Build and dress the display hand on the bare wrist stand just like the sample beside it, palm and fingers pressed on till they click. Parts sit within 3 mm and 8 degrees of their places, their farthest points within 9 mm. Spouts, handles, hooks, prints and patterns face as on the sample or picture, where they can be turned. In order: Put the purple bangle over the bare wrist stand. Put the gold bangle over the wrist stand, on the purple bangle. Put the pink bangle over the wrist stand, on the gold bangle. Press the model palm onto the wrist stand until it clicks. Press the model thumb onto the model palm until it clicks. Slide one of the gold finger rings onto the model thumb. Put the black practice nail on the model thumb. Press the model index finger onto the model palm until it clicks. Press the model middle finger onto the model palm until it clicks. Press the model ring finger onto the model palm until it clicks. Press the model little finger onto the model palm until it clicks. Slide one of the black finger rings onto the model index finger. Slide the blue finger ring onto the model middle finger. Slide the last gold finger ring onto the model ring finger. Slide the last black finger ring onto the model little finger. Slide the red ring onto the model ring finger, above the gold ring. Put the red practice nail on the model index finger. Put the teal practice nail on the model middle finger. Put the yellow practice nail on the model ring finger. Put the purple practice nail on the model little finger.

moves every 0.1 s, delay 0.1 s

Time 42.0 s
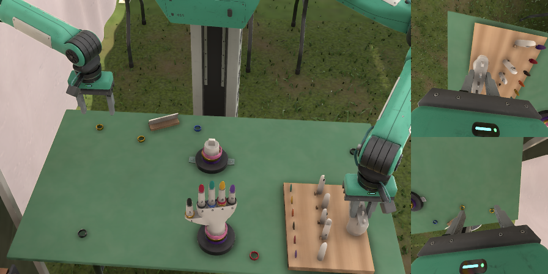C546 R419736500500600500400500507069e343667553 L589750426501600500400501505026e633667505

L489459509500506500500
L479462517500511500500e503484502
L470469523501514500500
L464476527501517500500
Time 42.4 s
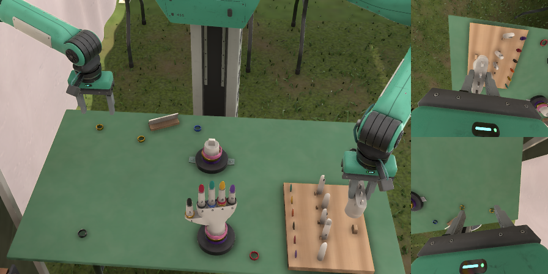C546 R419735500500600500400500507069e343667553 L583733431500600499401500517026e636661507

L462483529500518500500
L463487529500518501500
L463490530501518501500
L463492530501518500500
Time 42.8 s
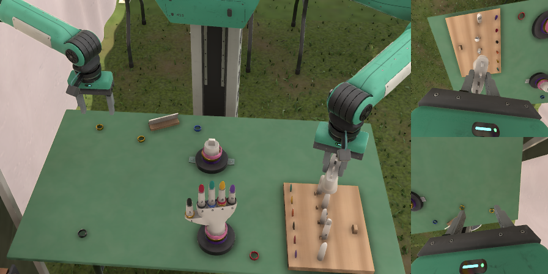C546 R419736500500600500400500507069e343667553 L568727444500600499409500542026e635660506

L463493529500518500500
L463494529500518500500
L463496529501518501500e488498486
L463497529501518501500e485497485
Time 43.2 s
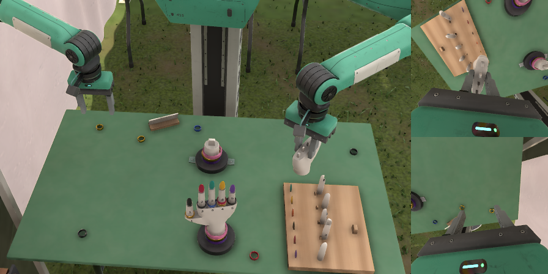C546 R419736500500600500400500507069e343667553 L552724456500600499424501566026e631659502

L463498529500518500500e484499483
L463498530500519500500e481500482
L462499530500519500500e478499480
L463499529500518500500
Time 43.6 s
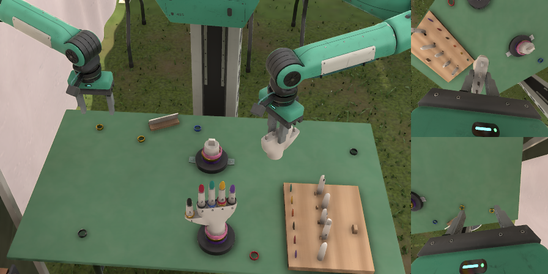C546 R419736500500600500400500507069e343667553 L536724469500600500446500584026e623658494

L463500529501518501500
L463501530501518501500
L463503530500518500500
L464503529500518500500
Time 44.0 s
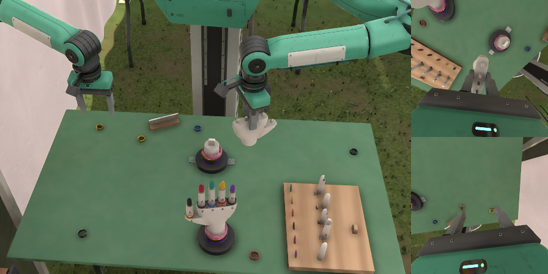C546 R419736500500600500400500507069e343667553 L520725482500600500471500596026e610660485

L465505529500518500500e464503480
L466507528500517501500e461503482
L470509525500514501500
L477511520500511500500
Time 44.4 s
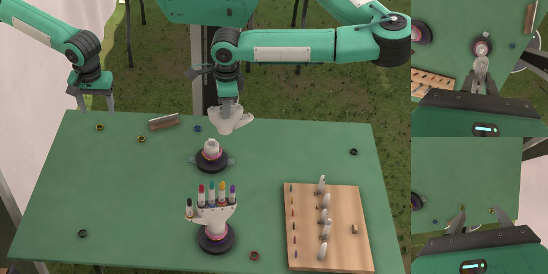C546 R419736500500600500400500507069e343667553 L505728494500600500497500600026e594662477

L487512512500507500500
L495513505500503500500
L500509502
L501504501
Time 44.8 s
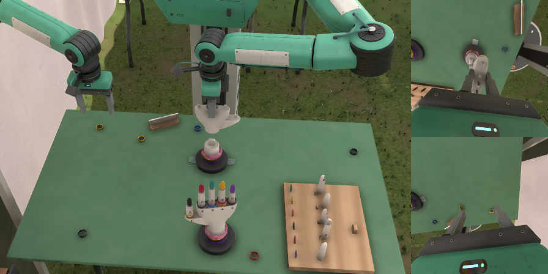C546 R419736500500600500400500507069e343667553 L499734498500600500506500600026e588665476

hold
hold
L501499501
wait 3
L502499501
hold
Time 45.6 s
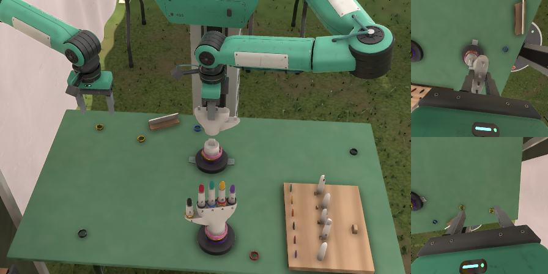C546 R419736500500600500400500507069e343667553 L500735498500600500505500600026e588665476

L502500501
hold
L501499501
hold
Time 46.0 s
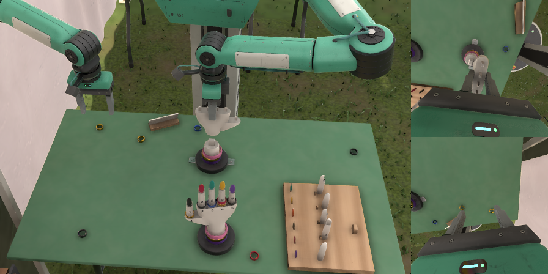C546 R419736500500600500400500507069e343667553 L500735498500600500505500600026e589666476

L501499497
L501500489
L500500484499501500500
L500500484
L501501489
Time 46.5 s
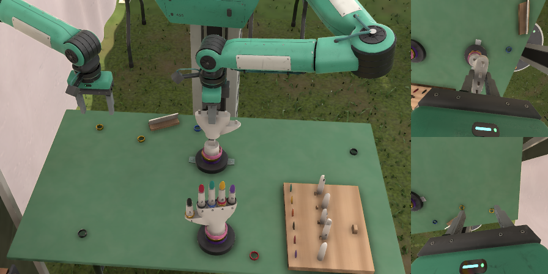C546 R419736500500600500400500507069e343667553 L500735493500600499506501600026e589665476

L501504495
L501506499
L501506501
L501508501
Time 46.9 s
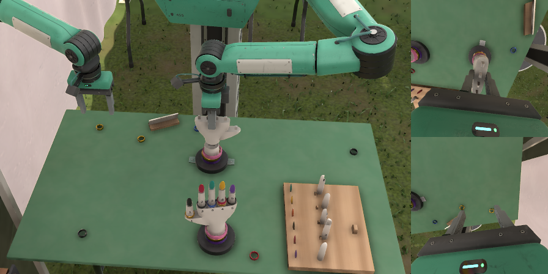C546 R419735500500600500400500507069e343667553 L500736491500600499506501600026e590666476

hold
hold
L501502501
L501496502
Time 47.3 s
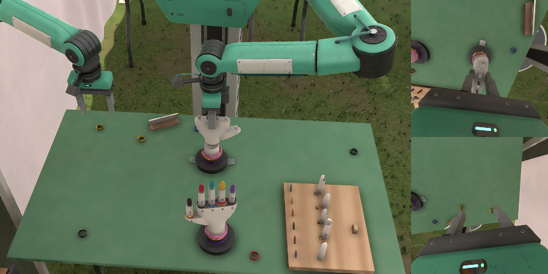C546 R419736500500600500400500507069e343667553 L500736491500600499506501600026e590666476

L501493508
L501493515
L502496519500500501500e498498500
L502498518e498499500
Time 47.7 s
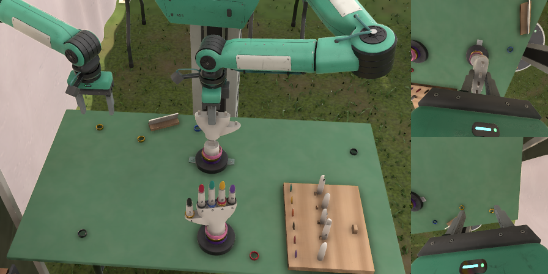C546 R419735500500600500400500507069e343667553 L500734496500600499506501600026e589665476

L501499511e498501500
Le500499499
Re500501499
hold
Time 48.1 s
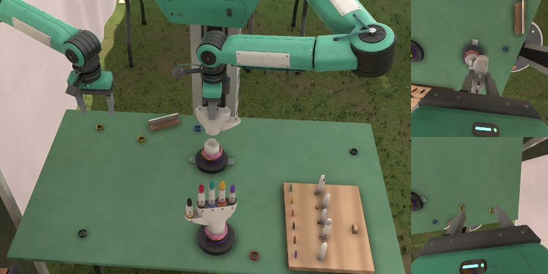C546 R419736500500600500400500507069e343667553 L500735498500600499506501600026e589665476

hold
hold
hold
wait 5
L501499493
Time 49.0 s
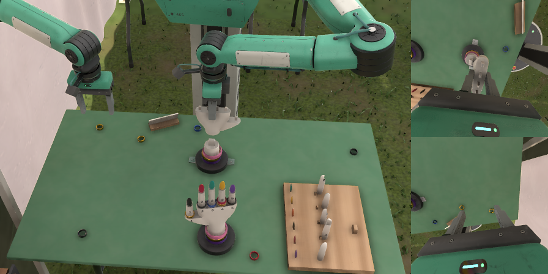C546 R419736500500600500400500507069e343667553 L500734498500600499506501600026e589664476

L500500485
L500501484
L500501486
L500503492499500500500
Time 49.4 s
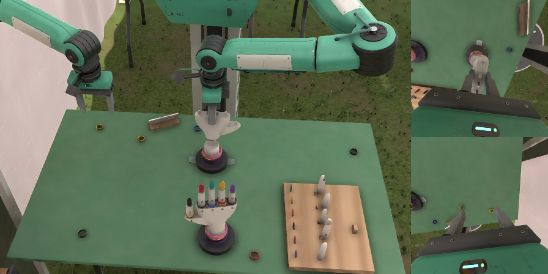C546 R419736500500600500400500507069e343667553 L500735493500600500506501600026e590664476

L500505498
L501506501
L501505501
L502503501
